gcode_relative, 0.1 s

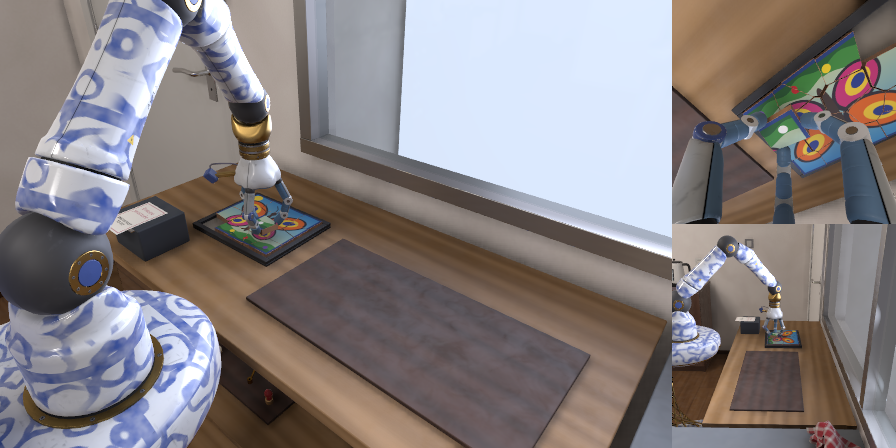R 496 202 65, 0 0 -100, 91 42 0, 44, tips 0 -31 146, 26 15 146, -26 15 146. Base. Camera -54 -512 576, 64 58 -51, 67 -74 -2

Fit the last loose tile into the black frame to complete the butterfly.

G91 G1 X-4.3 Y27.5 Z-0.3 A0.3 B0.3 C0.4 S29.7
